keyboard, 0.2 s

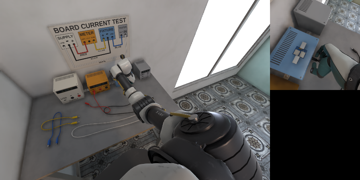R -78 634 638, -51 85 12, 82 45 35, 11, tips 16 29 106, 17 66 107, 6 43 71, -10 41 61, -21 39 55. Base. Head -40 49. Camera 685, 0 75 66, 100 0 0

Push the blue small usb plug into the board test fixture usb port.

> d1 r22 s2 thumb 1 0 0 middle 0 0 1 ring 0 0 2 little 0 0 1
